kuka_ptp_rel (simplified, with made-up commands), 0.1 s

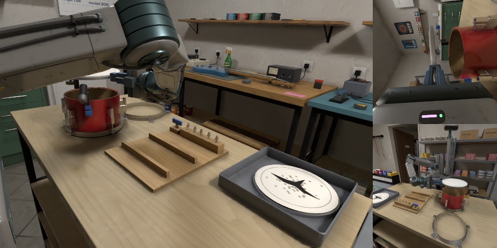R joints 26 71 60 89 35 66 148, 527 296 218, -43 90 -1, 1 0 -100, 7. Torso joints 571. Base. Camera 198 -491 381, 60 70 -37, 77 -63 6

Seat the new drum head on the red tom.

PTP_REL {A1 -0.05, A2 0.91, A3 0.13, A4 0.06, A5 -1.28, A6 -0.88, A7 0.10}
GRIP(0.0)
